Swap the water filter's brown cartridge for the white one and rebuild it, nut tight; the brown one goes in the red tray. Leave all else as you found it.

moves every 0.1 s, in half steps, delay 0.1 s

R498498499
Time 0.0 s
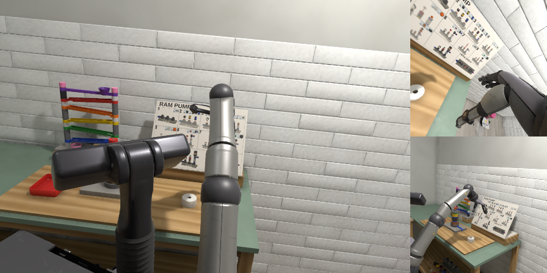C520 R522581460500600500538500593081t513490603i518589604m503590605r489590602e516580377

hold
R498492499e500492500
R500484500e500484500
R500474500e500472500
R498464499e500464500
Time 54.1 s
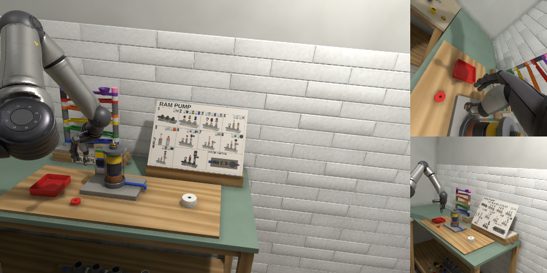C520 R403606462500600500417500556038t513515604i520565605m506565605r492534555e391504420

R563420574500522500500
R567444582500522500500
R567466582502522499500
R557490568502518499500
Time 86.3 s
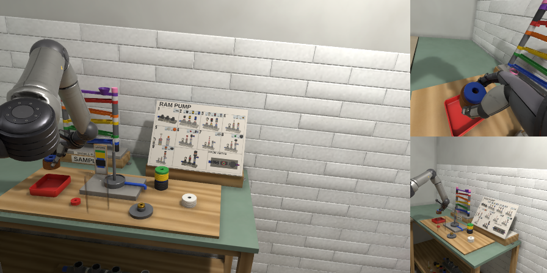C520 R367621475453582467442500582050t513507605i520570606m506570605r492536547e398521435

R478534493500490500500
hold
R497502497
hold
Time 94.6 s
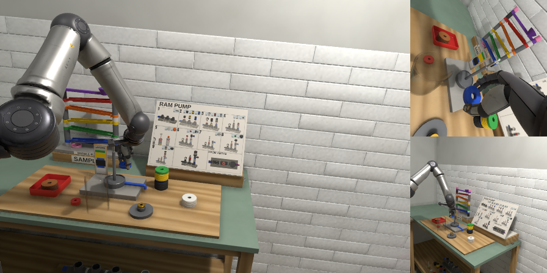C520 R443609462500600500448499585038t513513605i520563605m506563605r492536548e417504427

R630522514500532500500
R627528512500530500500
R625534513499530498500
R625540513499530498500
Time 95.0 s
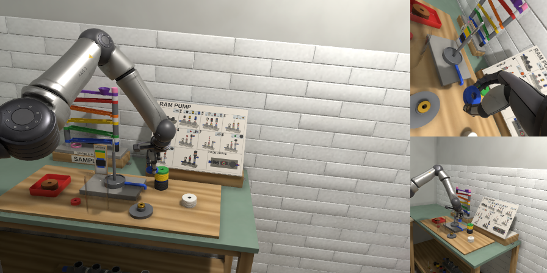C520 R466614465499600500465500594038t513513605i520563605m506563605r492536548e431511431

R621546514499532498500
R617552511501530498500
R605554508501528498500
R583548503502522499500
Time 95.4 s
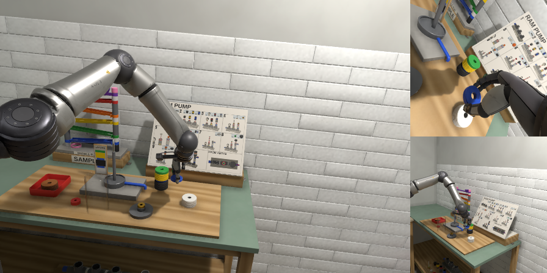C520 R488622467500600500483500598038t513513605i520563605m506563605r492536548e444523433

R558536499502518499500
R531520498
R512510499
hold
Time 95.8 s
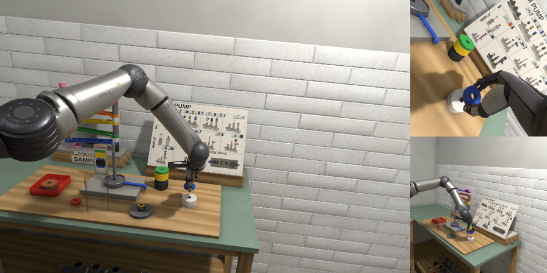C520 R498629467500600500492500600038t513513605i520563605m506563605r492536548e453532432

R500500500
hold
hold
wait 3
R498514501499502498500
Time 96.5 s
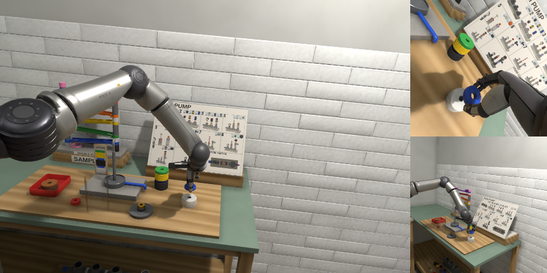C520 R499629467500600500493500600038t513513605i520563605m506563605r492536548e453532432

R499530504498502494500
R499542504
R499544504
R498536501
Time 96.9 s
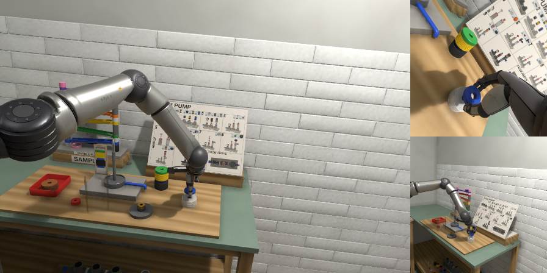C520 R499634468502600500493500600038t513513605i520563605m506563605r492536548e454535432

R498526501
R498514499
Rt500506499i499497500m500497499
R499498498t500502500i500499500m500499500
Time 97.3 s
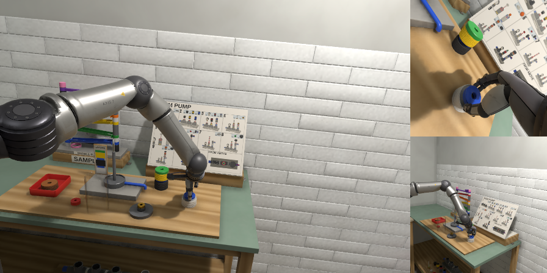C520 R499639468502600500493501600038t513513605i520563605m506563605r492536548e456539432

Rt500499500i500501500m500501500
Rt500498500i500502500m500502500
Rt500497500i500504500m500504500
Rt500496500i500505500m500504500
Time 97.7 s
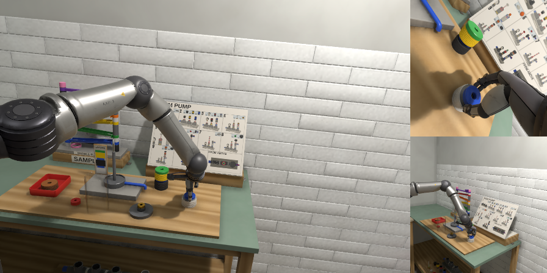C520 R499639468502600500493500600042t513511605i520565605m506565606r492536548e456539432

Rt500497500i500505500m500505500r500499503
Rt500499500r500499504
R498496499t500498500i500503500m500504500r500499505
R498484499t500499500r500499504
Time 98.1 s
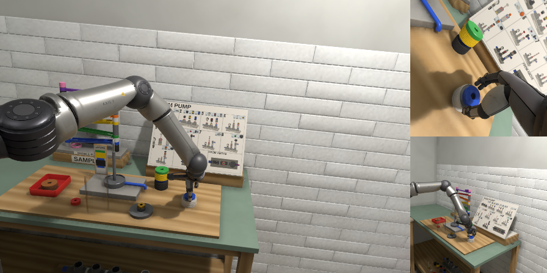C520 R499639468502600500493500600050t513508605i520570605m506570606r492535551e456539432

R498474499501502502500t500497500i500504500m499504500r500499504
R499470498500512508500t500493500i500508500m499508500
R503476497501522518500t500493500
R511478493502538531500
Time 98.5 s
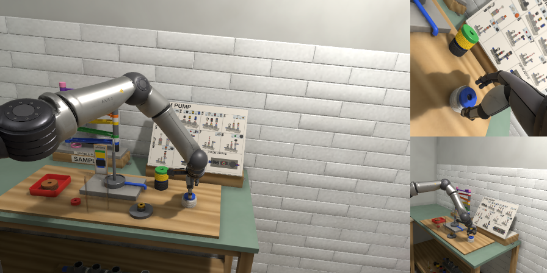C520 R499635468500600500497500600061t513503605i520576606m505576606r492534555e455537432

R517478487505552542500
R523478477511564551500
R527484470519570555500
R527492468522568552500
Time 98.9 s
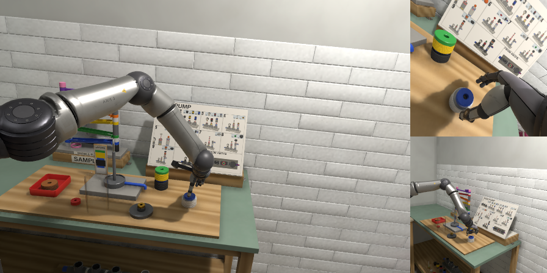C520 R501632466475596508529500596067t513500605i520579605m505579606r492534556e458536429

R525500471524562545500
R517504477521548534500
R510506483516534523500
R506504490509518512500
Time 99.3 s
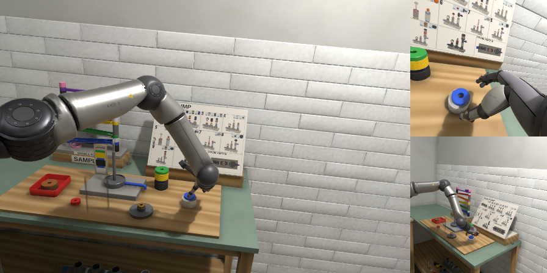C520 R505631462458585533561500579067t513499605i520579605m505579606r492534556e466537423

hold
hold
hold
hold
R487514507e510506491
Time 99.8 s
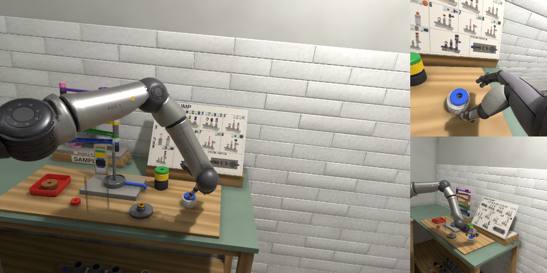C520 R506632462456582537565500576067t513499605i520579605m505579606r492534556e468538421

R479532516
R473548524500502500500
R471554524
R475546521
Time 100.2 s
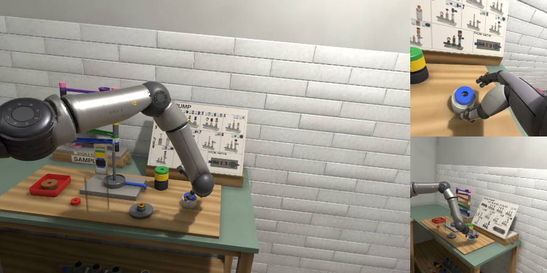C520 R502638464457582538565500576067t513499605i520579605m505579606r492534556e470540420

R479534514
R487518507
hold
R496500501
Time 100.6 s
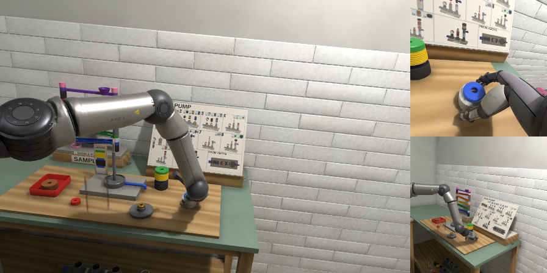C520 R499644467457582538566500575067t513499605i520579605m505579606r492534556e472544418

Rt500503500i499497500m500496500
Rt500511500i499489500m500489500
Rt500511500i500489500m500488500
Rt500511500i500490500m500490500
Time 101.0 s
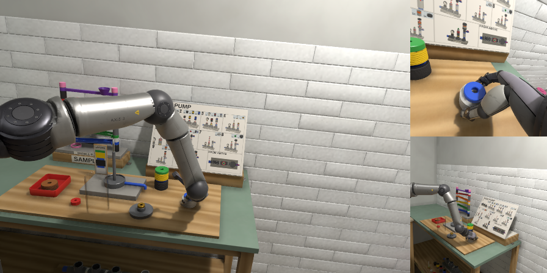C520 R499644467457582538566500575055t513505605i520572606m505573606r492534556e473544417

Rt500502500i500501500m500500499
Rt501508500i499499500m500499499r500500498
Rt501514499i499497500m500496499
Ri500495500r500500497
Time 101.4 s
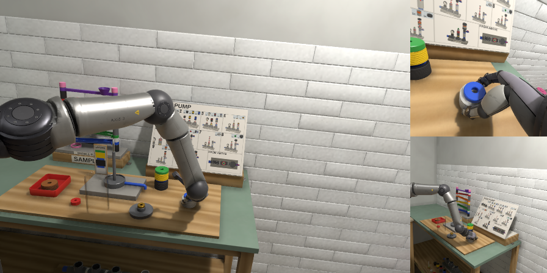C520 R499644467457582538566500575051t513507605i520572606m505571605r492534555e473544417

Rt500514499i500492500m500492499
Ri500491499m500491498r500500498
Rr500500498
Rr500500498
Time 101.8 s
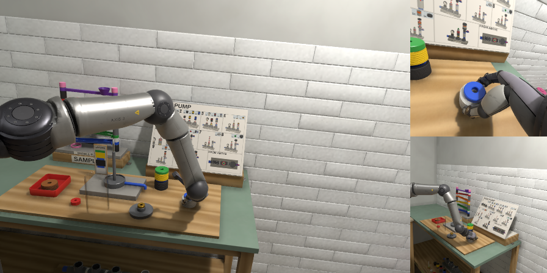C520 R499644467457582538566500575050t512508605i520570605m505570605r492534552e473544417

hold
Rt501515498m500493499r500500498
R498494501500498500500
R494472502500494500500
R488444503500490500500i499493500r500501498
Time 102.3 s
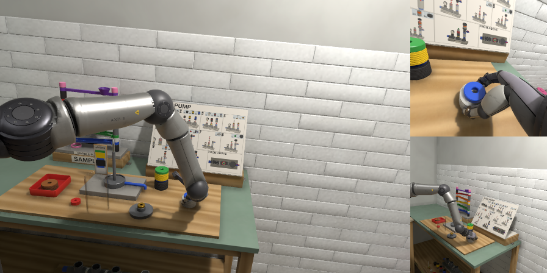C520 R499644467456582537565500576050t512508605i520570605m505570605r492534549e472544417

R469414508500484500500
R448398516500478500500
R427394521500474500500
R412398525500472500500r500501499
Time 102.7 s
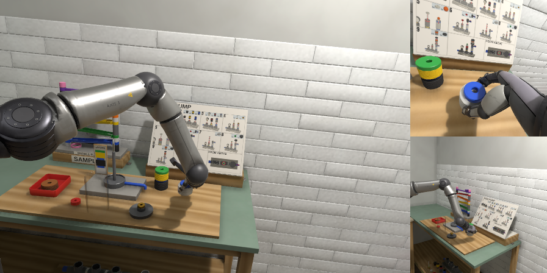C520 R493629469453582533557500582050t513508604i520570605m505570605r492535547e465535423

R402406528500472500500
R397414531500472500500e430424508
R393420532500472500500
R390422531500472500500
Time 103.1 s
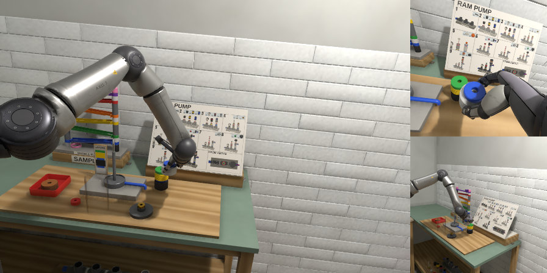C520 R476613474448582524542500591050t513508604i520570605m505570605r492536547e452520428

R388424531500472500500
R386426532500470500500
R387426534500470500500
R389424533501472502500
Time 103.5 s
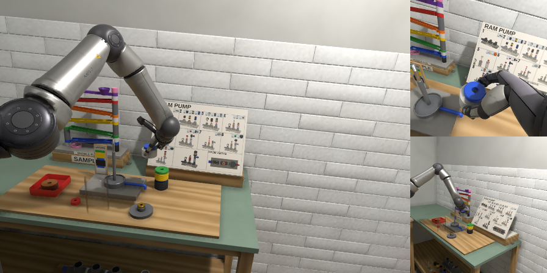C520 R456600479445582515526500597050t513508604i520570605m505570605r492536547e438509427

R392424530501472502500
R398426529501474502500
R417438522500478500500
R440452516500484500500
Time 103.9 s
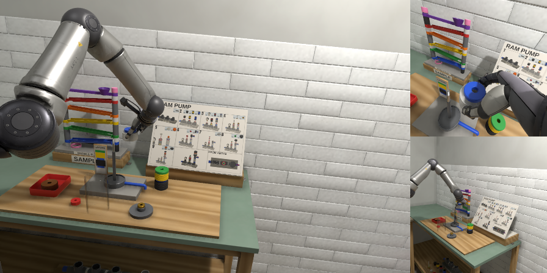C520 R438587485443582505509500600050t513508604i520570605m505570605r492536547e426501424

R467472509
R486486504
hold
R498496499
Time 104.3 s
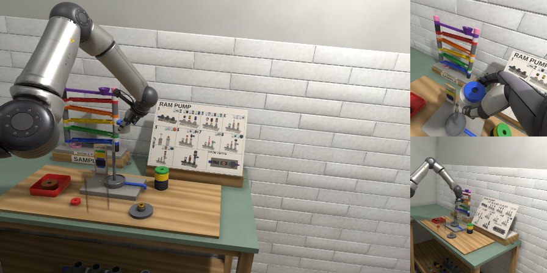C520 R432582486443582502504500600050t513508604i520570605m505570605r492536547e420499422

hold
hold
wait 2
R478502495
R459504492499500502500
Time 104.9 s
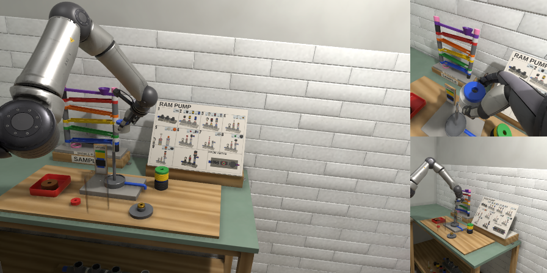C520 R432582486443582502504500600050t513508604i520570605m505570605r492536547e420498422

R448514491
R454524491
R472532495501500502500
R489532497
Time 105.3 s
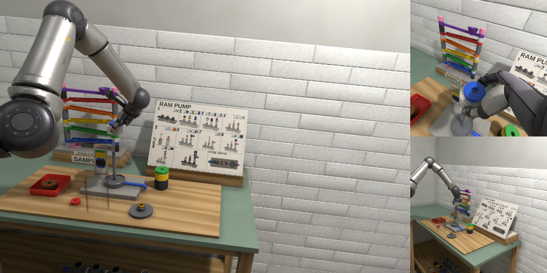C520 R424585485442581502504501600050t513508604i520570605m505570605r492536547e417498421

R498530499
R499528498
R497534497
R498542499
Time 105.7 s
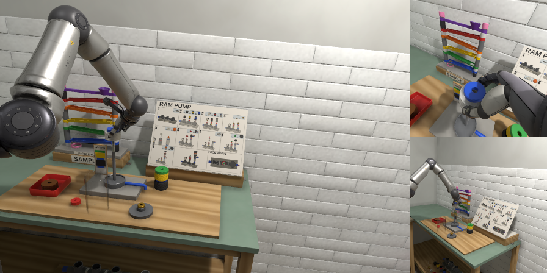C520 R423591485441581502504501600050t513508604i520570605m505570605r492536547e418501424

R498558499
R499572498
R499582498
R499584498
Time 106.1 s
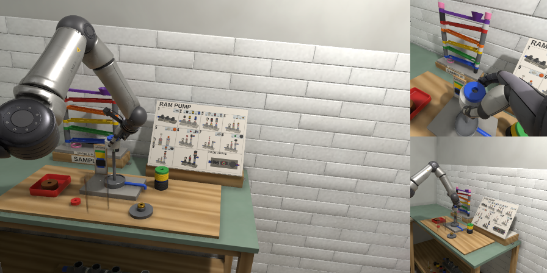C520 R423600485441581502504501600050t513508604i520570605m505570605r492536547e421506429

R499584498
R497584497
R497586497
R497584497
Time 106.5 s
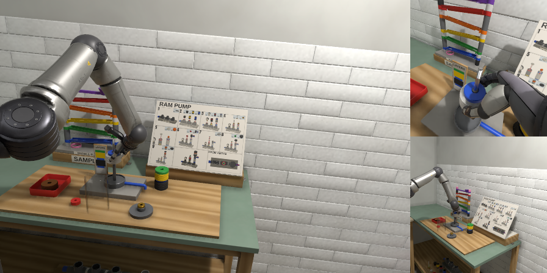C520 R423616485441581502504501600050t512508604i520571606m505570605r492536547e424517436

R498576499
R498566499
R497550497
R497536497t502511500i499494500m500495500
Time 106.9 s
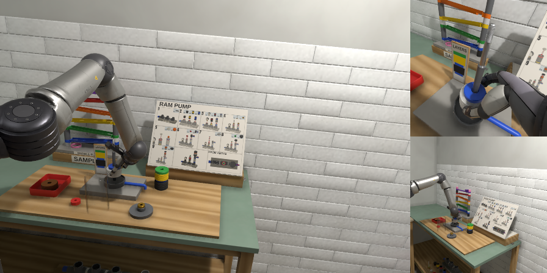C520 R423630485441581502504500600050t512508604i520571606m505570605r492536547e427529440

R497520497t501504500i500498500m500498500
Rt500499500i500501500m500501500
R498502499t500498500i500502500m500502500
Rt500497500i500503500m500503500
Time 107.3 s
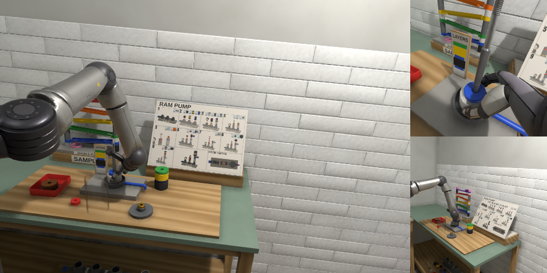C520 R423635485441581502504500600052t512507604i520572606m505571605r492536547e428533441

Rt500496500i500503500m500503500
R499498498
Rr500499504
Rr500499505
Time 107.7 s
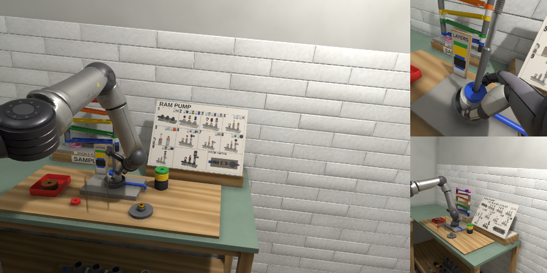C520 R423635485441581502504500600059t512503604i520575606m505575605r492536547e428533441

Rr500500506
Rr500499505
Rr500499504
hold
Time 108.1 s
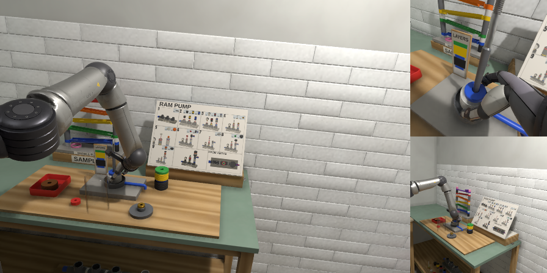C520 R423635485441581502504500600060t512503604i520575606m505575605r492535553e428533441

hold
R512478499t500497500i500504500m500504500
R529456499
R545436497500502500500
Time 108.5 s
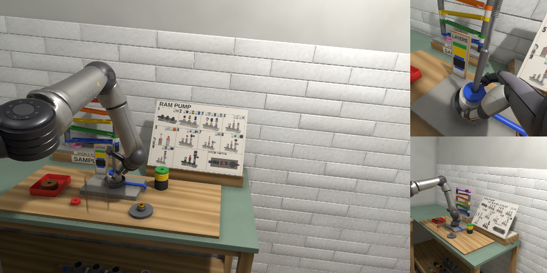C520 R424633485441581502504500600063t512501604i520577606m505577605r492534555e428533441

R555428496501504502500
R572422498501510504500
R587420502502514508500
R604428504500520508500
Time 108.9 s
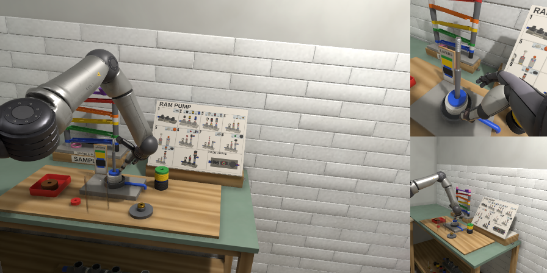C520 R435621485440580505508500600067t512500604i520579606m505579605r492534555e431524438

R613442505501520510500
R621466505503520510500
R623492505503520510500
R621524505502522508500
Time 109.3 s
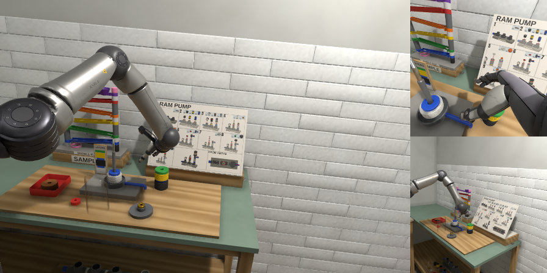C520 R455611487437576513520500598067t512500604i520579606m505579605r492534555e440521434

R611554506502522508500
R592578505504520507500
R575588503504520507500
R554578500503516505500
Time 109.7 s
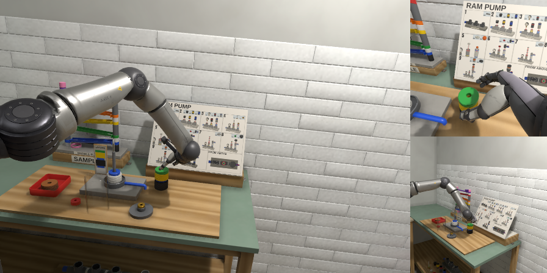C520 R474621488435573521532501595067t512500604i520579606m505579605r492534555e452534433

R537558499503514503500
R518532499
R506514500
hold
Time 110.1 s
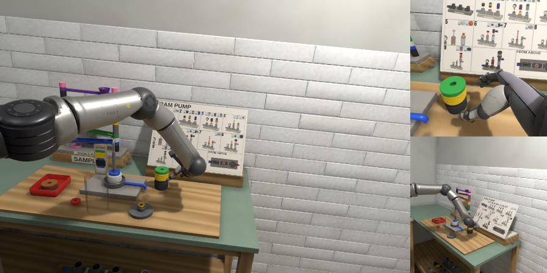C520 R481631488435571527539500592067t512500604i520579606m505579605r492534555e460546430

hold
R498498499
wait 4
R496496499
hold
hold
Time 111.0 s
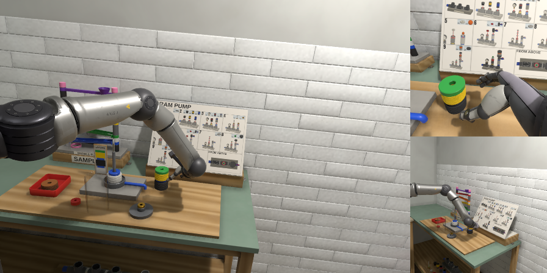C520 R481632489435571527539500592067t512500604i520579606m505579605r492534555e460547430

hold
R486512504
R473526509
R462538514
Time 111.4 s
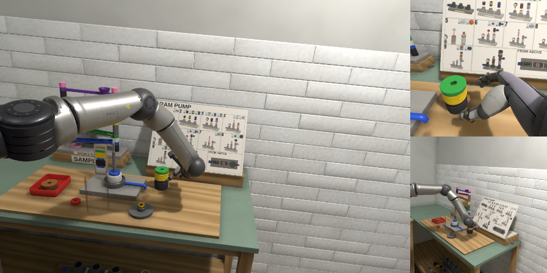C520 R480633489435571527539500592067t512500604i520579606m505579605r492534555e460547430

R457542516
R457544516
R458542515
R466534513
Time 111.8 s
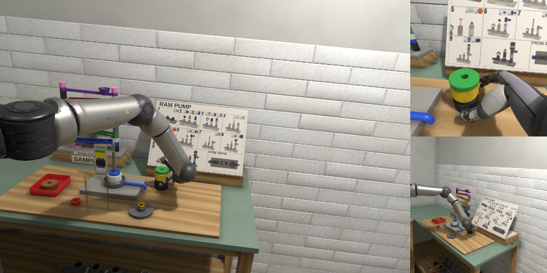C520 R472640492435571527539500592067t512500604i520579606m505579605r492534555e458551432

R473524509
R485512504
hold
hold
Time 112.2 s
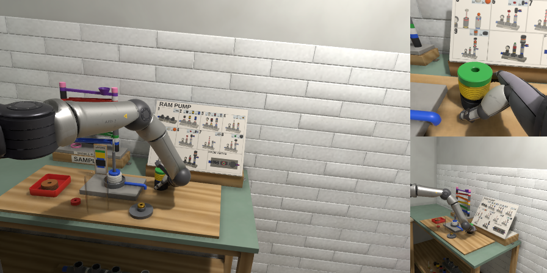C520 R468645494435571527539500592067t512500604i520579606m505579605r492534555e456555433

Rt501504500i500497500m500496500
Rt501512500i500489500m500488500
Rt500512500m500488500
R498498499t500510500i500490500m500495500
Rt500502500i500501500m500499500
